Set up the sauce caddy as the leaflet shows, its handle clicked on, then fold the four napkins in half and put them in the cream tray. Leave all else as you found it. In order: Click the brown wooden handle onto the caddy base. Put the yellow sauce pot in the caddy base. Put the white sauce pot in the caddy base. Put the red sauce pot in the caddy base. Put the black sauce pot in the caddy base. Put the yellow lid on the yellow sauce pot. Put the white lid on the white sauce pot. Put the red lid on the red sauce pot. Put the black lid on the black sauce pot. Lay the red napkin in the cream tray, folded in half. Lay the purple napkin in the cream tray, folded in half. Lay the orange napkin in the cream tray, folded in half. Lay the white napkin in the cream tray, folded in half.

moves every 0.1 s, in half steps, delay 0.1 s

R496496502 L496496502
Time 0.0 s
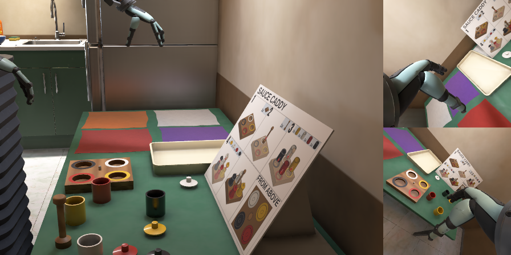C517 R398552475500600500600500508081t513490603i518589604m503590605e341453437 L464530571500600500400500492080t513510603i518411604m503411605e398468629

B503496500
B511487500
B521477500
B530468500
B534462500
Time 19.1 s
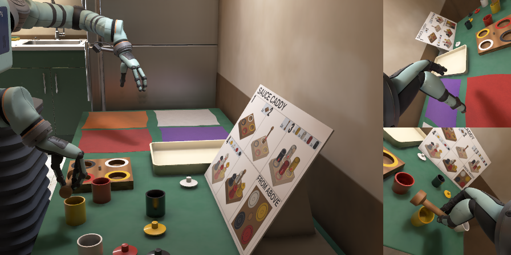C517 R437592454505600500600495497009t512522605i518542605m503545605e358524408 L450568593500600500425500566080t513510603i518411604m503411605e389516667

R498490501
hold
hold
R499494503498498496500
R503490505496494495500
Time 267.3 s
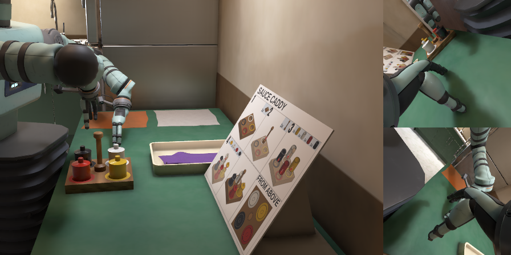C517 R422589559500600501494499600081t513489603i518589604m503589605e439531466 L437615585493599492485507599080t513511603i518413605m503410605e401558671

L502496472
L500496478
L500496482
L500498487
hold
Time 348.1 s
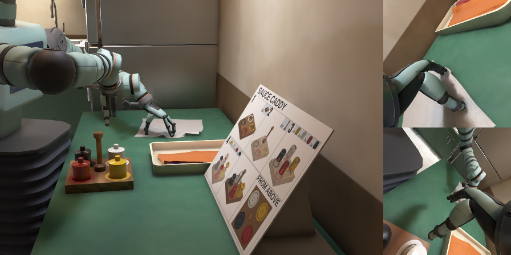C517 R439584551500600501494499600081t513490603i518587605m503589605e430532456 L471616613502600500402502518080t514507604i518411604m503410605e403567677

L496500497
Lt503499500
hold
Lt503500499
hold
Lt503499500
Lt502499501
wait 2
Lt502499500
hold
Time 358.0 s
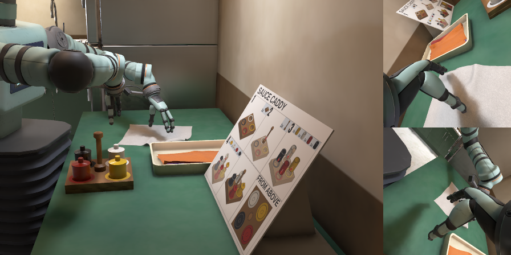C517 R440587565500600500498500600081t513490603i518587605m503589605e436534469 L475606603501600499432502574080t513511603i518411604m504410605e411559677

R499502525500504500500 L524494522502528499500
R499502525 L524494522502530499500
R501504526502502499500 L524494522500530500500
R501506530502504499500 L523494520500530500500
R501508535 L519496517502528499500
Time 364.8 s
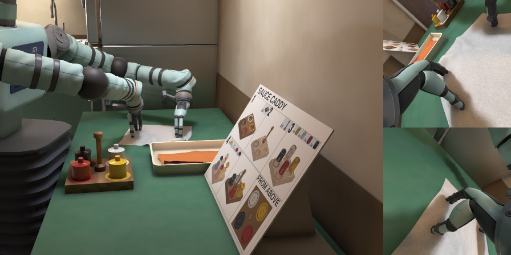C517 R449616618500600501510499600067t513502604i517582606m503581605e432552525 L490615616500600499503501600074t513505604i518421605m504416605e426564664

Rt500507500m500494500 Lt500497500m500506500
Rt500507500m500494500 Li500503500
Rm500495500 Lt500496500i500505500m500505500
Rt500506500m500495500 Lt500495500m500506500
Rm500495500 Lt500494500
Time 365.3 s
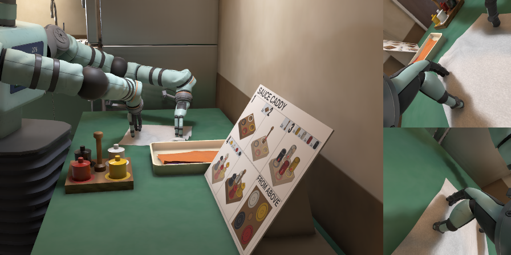C517 R449616617500600500510500600059t513507604i517583606m503574605e432552525 L490615616500600499503501600066t513502604i518427605m504420605e426564664

Rm500495500 Li500505500m500505500
Rt500505500m500495500 Lt500494500i500505500m500506500
Rm500495500 Lt500494500
Rt500505500m500495500 Lt500494500i500505500m500505500
Rm500495500 Lt500494500i500505500m500505500
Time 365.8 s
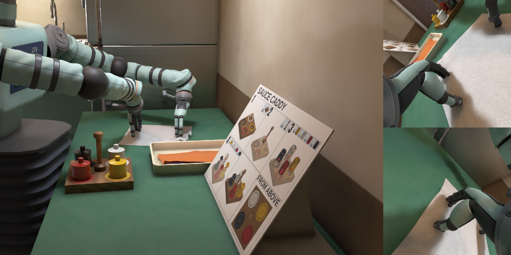C517 R449615617500600500510500600055t513510604i517584606m503571605e432552525 L490615616500600499503501600056t512497604i518429605m504426605e426564664

Rm500495500 Lt500494500i500505500m500505500
Rm500495500 Lt500494500i500505500m500505500
Rm500495500 Lt500494500i500505500m500505500
Rt500499500m500495500 Li500505500m500505500
Rm500495500 Lt500494500i500505500m500505500
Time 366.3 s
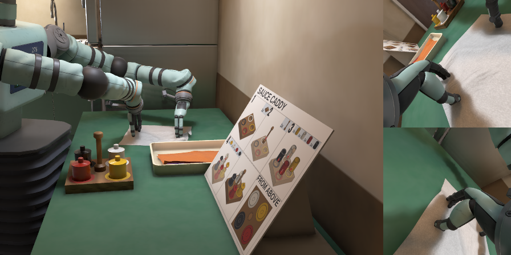C517 R449615618500600500510500600052t512511604i517584606m504567605e432552525 L490615616500600499503501600046t512491604i518433606m504431605e426564664

Rm500495500 Li500505500m500505500
Rm500495500 Lt500495500i500506500m500505500
Rt500503500i500501500m500499500 Lt500495500i500506500m500505500
Rt501509499i500497501m500497499 Li500506500m500505500
Rt501515498i500492502m500495499 Lt500496500i500507499m500505500
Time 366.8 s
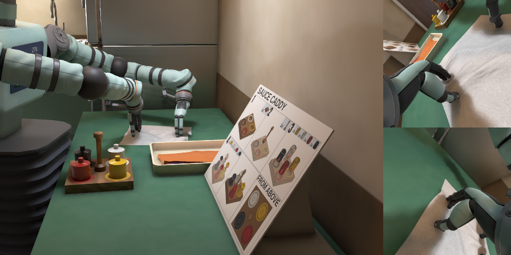C517 R449615618500600501510499600050t512512604i517584606m503566605e432552525 L490615616500600499503501600036t512486604i518437606m504436605e426564664

Rt501516498i500491502m500494499 Lt500496500i500507499m500505500
Rt501513498i500491501m500494499 L499502503t500496500i500508499m500505500
Rt501509498i500490500m500495499 Lt500496500i500505500m500505500
Ri500490500m500495499 Lt500496500i500504500m500506500
Rt499495502i501508498m500498501 Lt500495500i500504500m500501500
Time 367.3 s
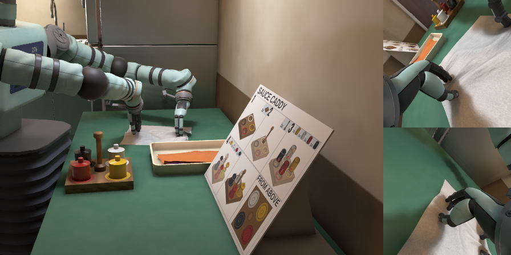C517 R449615618500600501510499600025t514530602i517577606m503558604e432552525 L490615616500600499503501600028t513483605i518446605m504439606e426564664

Rt499494503m500498502 Lt500495500i500505500
Rt499495503m500498502 L498502501t500495500i500505500
Rt499500501i500505499m500496500 Lt500494500i500505500
R499498498500500500500m500495500 L499498498t500493500i500506500
Rt500502500m500495500 Li500505500
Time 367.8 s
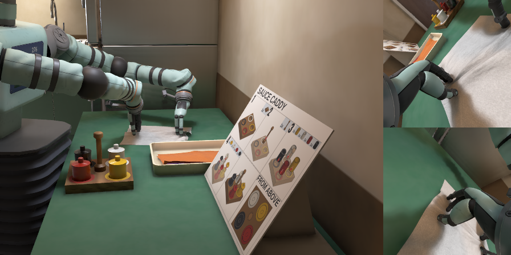C517 R449615618500600501510499600033t513525604i518587605m503554605e432552525 L490615616500600499503501600020t512478605i518452606m504439606e426564664

Rm500495500 Lt500493500i500506500
Rm500495500 Lt500497499i500506499
Rt499503500m500495500 Li500507499
Rm500495500 Lt500493498i500503499m500502499
Rm500495500 L497498499t501486497i499505498m500504499
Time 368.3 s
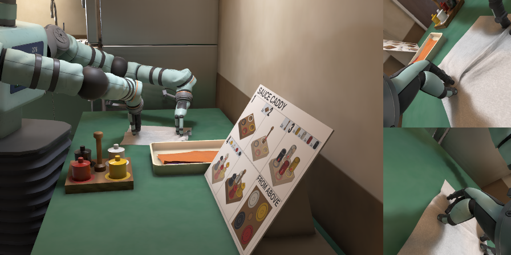C517 R449615618500600500510500600028t513526605i518587605m503547606e432552525 L490615616500600499503501600014t513477605i518460605m504440606e426564664

Rt499504500m500494500 Lt502481494i499508496m500506498
Rt499505500m500494500 Lt502480493i499508496
Rm500494499 Lt502485495i499507497m500505499
Rt500506499m500499499
Rt500506499
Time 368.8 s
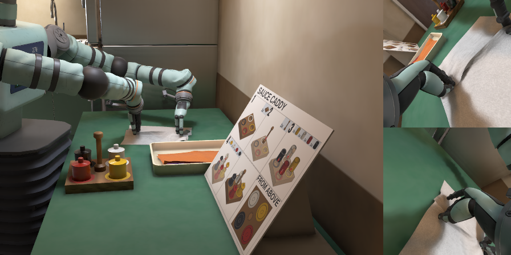C517 R449615618500600501510499600022t512530605i518587605m503541606e432552525 L490615616500600499503501600000t511464602i519462604m504447604e426564664

Lt502502502i499500500m500501501
Rt500502499i500497501m500499500 Lt502501502m500502501
Rt501508497i500493502m500496499 Lt502500502
Rt502513495i500489503m501494498 Lt502496501m500504501
Rt502516494i500489502m501494497 Lt502495500m499504500
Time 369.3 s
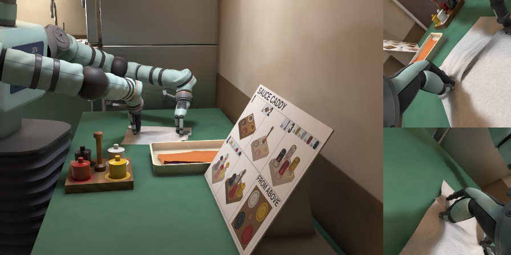C517 R449615618500600501510499600015t513534604i518582606m503541605e432552525 L490615616500600499503501600000t511466605i518460605m504449605e426564664

Lt502494499m499504500
Lt502494499m500506500
Rt499507497
Rt498504498 Lm500506499
Ri500496500 Lt502494498i499505498m500503498
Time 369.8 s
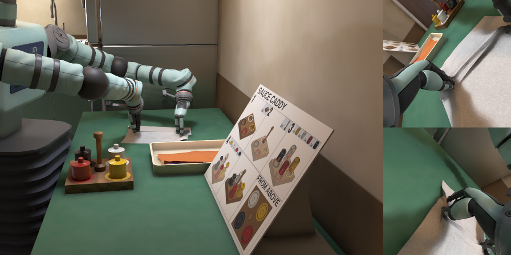C517 R449615618500600501510499599001t516545600i518577607m504540605e432552525 L490615616500600499503501600000t511463605i518460605m503453606e426564664

Lt503486495i498509496m500506497
Lt504480492i498513494m501508496
Rm500495498
Ri500496501 Lt505481493
hold
hold
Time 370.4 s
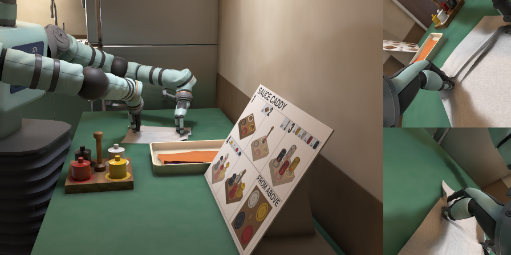C517 R449615618500600501510499599000t516545600i518576607m504539605e432552525 L490615616500600499503501600000t510462605i517462604m503453606e426564664

Ri500496500
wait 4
R496498497
hold
R496496497
hold
hold
Rt498503498
hold
Rt498503499m500496498
hold
hold
Ri500498500
Rm501496498
hold
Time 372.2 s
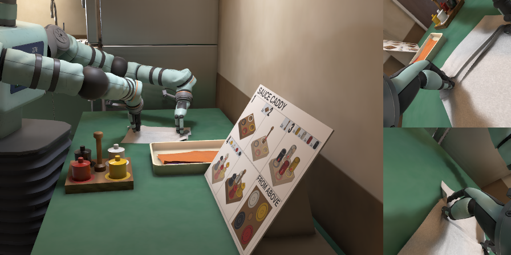C517 R449615618500600501510499600000t516546600i518573607m504538605e432552525 L490615616500600499503501600000t510462605i517462604m503453606e426564664

Rt499503499
Rt498503498
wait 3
L497496499
R496494497
L499494498
R499494498i500499500 L499492498
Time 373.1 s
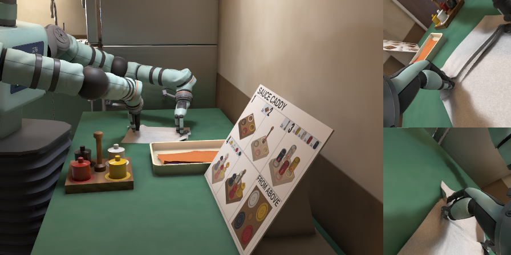C517 R449615618500600501510499600000t517545600i518572607m505537604e432552525 L490615616500600499503501600000t510462605i517462604m503453606e426564664

R499492498
R496492497 L496492497
R496492497 L496492497
R497490499 L497492499
R497490499 L499490498
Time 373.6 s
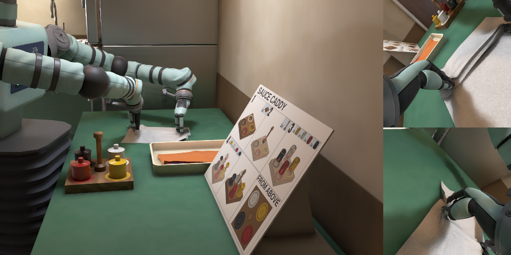C517 R449614618500600501510499600000t517546600i518571607m505537604e433551525 L490614616500600499503501600000t510462605i517462604m503453606e426563665

R496490497 L499488498
R498488496 L497488499
R497486499 L497486499
R497486499 L499484498
R496486497 L499484498
